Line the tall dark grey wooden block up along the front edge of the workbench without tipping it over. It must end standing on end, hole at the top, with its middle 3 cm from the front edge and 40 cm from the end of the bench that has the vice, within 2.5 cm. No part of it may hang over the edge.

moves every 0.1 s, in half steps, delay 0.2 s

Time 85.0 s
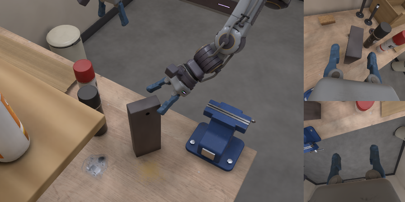C552 R465638435500600500417500555072e476575495 L493664374423557472466500594066e566588416

L481514495
L492506497
hold
L500500500500500500460
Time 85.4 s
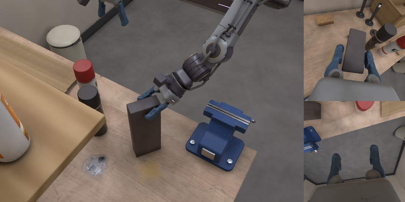C552 R465638435500600500417500555072e476575495 L487669372423557472466500594050e562593414

L500500500500500500460
L500500500500500500460
L500500500500500500460
L500500500500500500460
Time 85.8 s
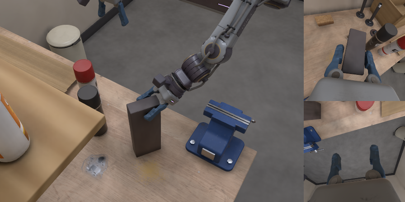C552 R465638435500600500417500555072e476575495 L487669372423557472466500594047e561594414

hold
L500498500
L500488500
L500476500
